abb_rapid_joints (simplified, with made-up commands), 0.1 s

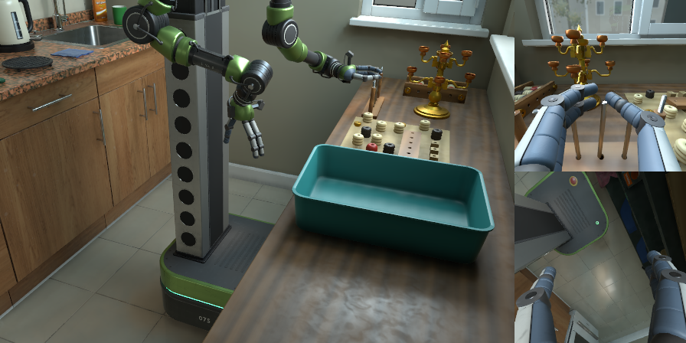R joints -5 -44 120 20 -108 31, 117 -183 804, 5 -1 -100, 90 -44 5, 126, tips 0 -75 146, 12 74 147, -12 74 147. L joints 68 -3 71 81 -105 -30, 425 445 904, 100 0 3, 0 -99 -10, 11, tips 0 16 145, 12 -12 146, -12 -12 146. Torso joints 703. Base. Camera 599 -1356 1376, -30 83 -46, 93 36 3
T_ROB_R: MoveAbsJ [-5.2,-43.8,119.9,19.8,-108.0,31.4], v10, fine, tool0;
T_ROB_R: g_MoveTo 126.1;
T_ROB_R: Set_thumb [0.0,-74.9,145.6];
T_ROB_R: Set_index [11.5,73.7,146.7];
T_ROB_R: Set_middle [-11.5,73.7,146.7];
T_ROB_L: MoveAbsJ [67.5,-3.3,71.0,81.1,-105.1,-29.5], v10, fine, tool0;
T_ROB_L: g_MoveTo 11.0;
T_ROB_L: Set_thumb [0.0,16.0,144.7];
T_ROB_L: Set_index [11.5,-12.0,146.5];
T_ROB_L: Set_middle [-11.5,-12.0,146.2];
Set_torso [703.4];
Set_base [0.0,0.0,0.0];

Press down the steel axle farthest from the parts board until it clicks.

T_ROB_R: MoveAbsJ [-5.2,-43.8,119.9,19.9,-108.0,31.5], v10, fine, tool0;
T_ROB_L: MoveAbsJ [66.4,-8.4,88.0,75.4,-101.5,-12.4], v800, fine, tool0;
T_ROB_L: g_MoveTo 21.6;
T_ROB_L: Set_thumb [0.0,20.0,144.6];
T_ROB_L: Set_index [11.5,-19.1,146.4];
T_ROB_L: Set_middle [-11.5,-18.1,146.1];
